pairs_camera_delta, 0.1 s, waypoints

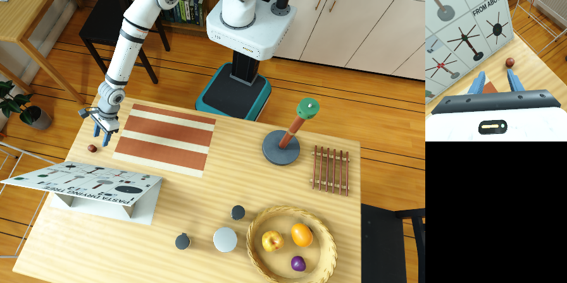R -448 -11 952, -43 71 55, -71 -65 28, 50. Base. Camera 1719, -2 -38 -93

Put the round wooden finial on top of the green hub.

position x=-30 y=-10 z=+29 rotation rx=-0.1 ry=-0.8 rz=-2.1
